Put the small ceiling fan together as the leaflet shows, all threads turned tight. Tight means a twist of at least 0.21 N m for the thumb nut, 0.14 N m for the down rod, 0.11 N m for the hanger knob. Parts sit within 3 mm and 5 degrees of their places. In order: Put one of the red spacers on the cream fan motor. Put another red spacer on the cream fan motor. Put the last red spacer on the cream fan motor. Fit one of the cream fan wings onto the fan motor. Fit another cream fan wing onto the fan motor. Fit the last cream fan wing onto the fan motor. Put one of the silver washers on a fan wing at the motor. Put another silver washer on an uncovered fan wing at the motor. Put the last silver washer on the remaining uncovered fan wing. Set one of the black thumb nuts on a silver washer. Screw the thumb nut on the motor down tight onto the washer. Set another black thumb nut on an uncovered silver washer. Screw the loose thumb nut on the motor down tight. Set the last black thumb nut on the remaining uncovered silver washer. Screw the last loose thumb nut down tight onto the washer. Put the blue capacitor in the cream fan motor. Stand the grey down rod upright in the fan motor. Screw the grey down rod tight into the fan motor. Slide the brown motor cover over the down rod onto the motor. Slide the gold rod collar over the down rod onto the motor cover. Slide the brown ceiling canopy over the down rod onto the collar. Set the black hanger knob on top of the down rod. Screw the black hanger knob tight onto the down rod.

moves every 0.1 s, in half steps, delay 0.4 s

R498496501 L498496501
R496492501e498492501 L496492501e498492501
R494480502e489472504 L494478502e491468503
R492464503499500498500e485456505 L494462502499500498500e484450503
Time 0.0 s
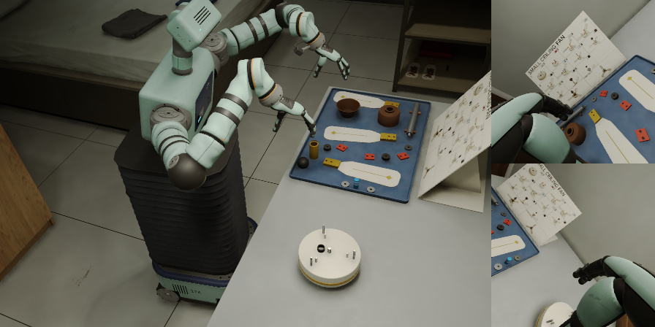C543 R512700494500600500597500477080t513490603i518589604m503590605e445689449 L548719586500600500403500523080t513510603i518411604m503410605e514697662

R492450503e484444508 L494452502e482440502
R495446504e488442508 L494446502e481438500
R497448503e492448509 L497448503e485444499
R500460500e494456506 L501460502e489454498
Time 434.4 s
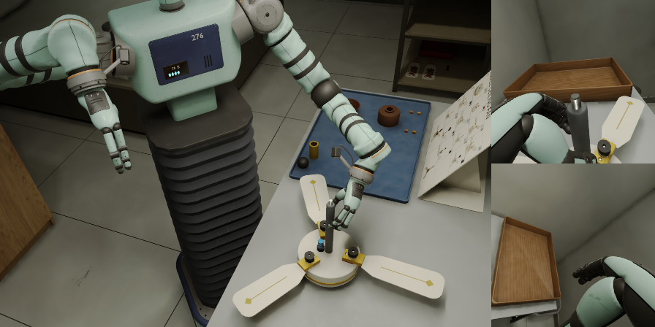C543 R429635407500600500539500408080t513490603i518589604m503590605e351613449 L532734446445583497495500600038t513487605i518436606m503436606e540704541

L493482504503502467500
L492482502503502467500e497498488
L494482501503500469500t500496500i499503500m500503500
L494484501502500471500t500495499i499505499m501502499
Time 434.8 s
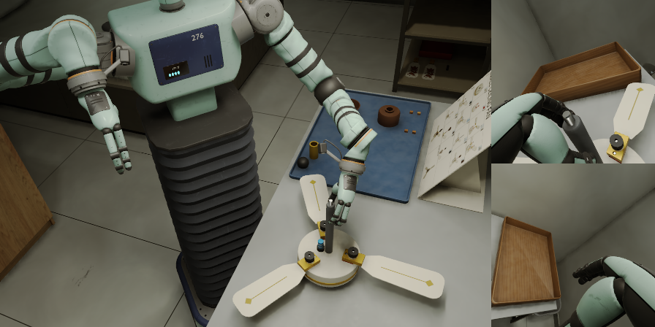C543 R429635407500600500539500408080t513490603i518589604m503590605e351613449 L532730446467594498494501600038t513486605i518435606m503435606e542703542

L497488503501500475500t500488498i499509498m501504499
L498492502t500497500i500503500m500501500
Lt500493499i500505499m500503500
L500496502500500500500t500504501i500496501m500500501
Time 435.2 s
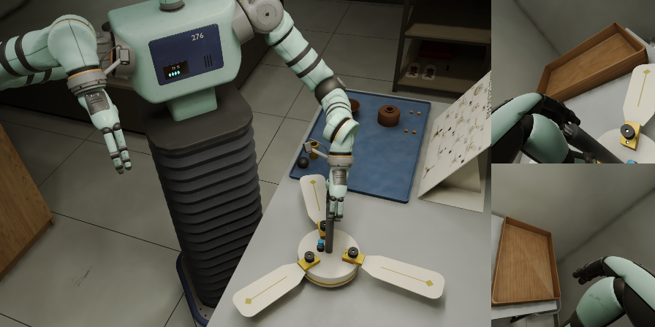C543 R429635407500600500539500408080t513490603i518589604m503590605e351613449 L531727446492600500495500600035t513485605i518437606m503437606e541702540

hold
L498498502500494500500t500505501i500496501
L498498502500464500500i500499500
L498498502500430500500t500501500
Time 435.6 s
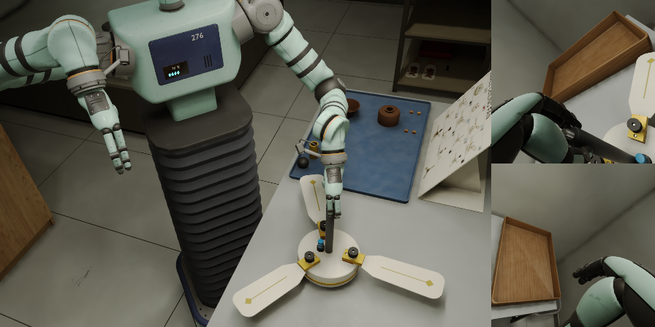C543 R429635407500600500539500408080t513490603i518589604m503590605e351613449 L531726446500600500495500600024t513478604i517443605m504440605e541702539

L498496502500414500500
L498496502500412498500t500496500i500504500m500504500
L498498500500412498500t500495500i500506500m500506500
L498498500502410500500t500495500m500506500e428508447
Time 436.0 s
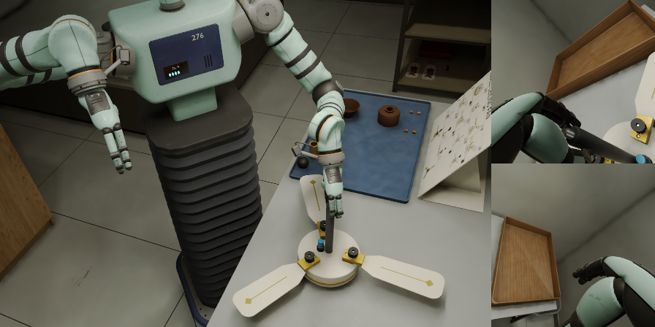C543 R429635407500600500539500408080t513490603i518589604m503590605e351613449 L531726446499600500468500595030t513482605i517439606m504439606e536705537

L498498502502410500500t500495500i500506500m500506500e435496441
L500496502500418498500t500496500i500505500m500505500
L498496502500452498500t500497499i500503499m500502499
L498498502500492498500t502488496i500508497m500503498
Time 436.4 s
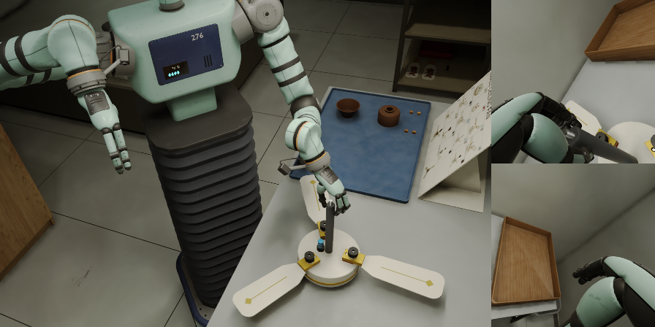C543 R428635407500600500539500408080t513490603i518589604m503590605e351613449 L531726446499600500416499555021t513478605i517444606m504444606e520710528

L501498504500544498500t503480493i500513495m500506497
L501498504500588500500t503479492i499514494m500508496
L501498504500606500500t502479492i499514494
L503498503500610500500t502478492i499515495m500508497
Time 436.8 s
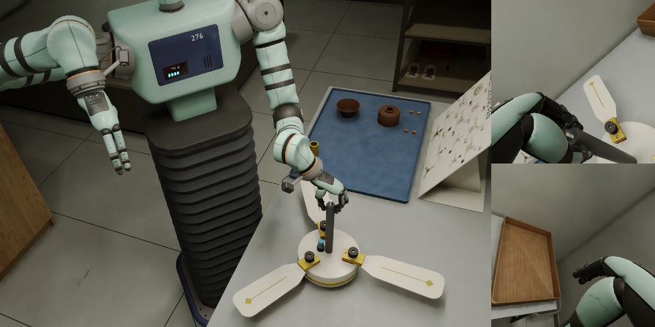C543 R428636407500600500539500408080t513490603i518589604m503590605e351613449 L531726445500600500402500522017t512476604i518447605m504447605e509710521

L503498503500610502500i499515495
L501500504500610502500
L500500502500610502500
L502500502500610502500t500480492
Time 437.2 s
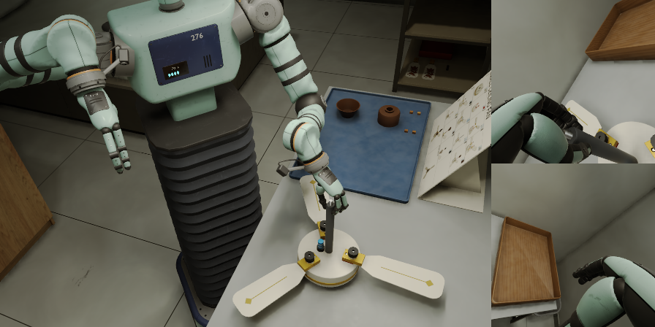C543 R429635407500600500539500408080t513490603i518589604m503590605e351613449 L531726446501600500442500581014t514474604i518447605m503448605e533707534

L502500502500610502500
L502500502498610502500t499481493i500514495m501506498e516466462
L502498502498610502500
L502498500500610502500
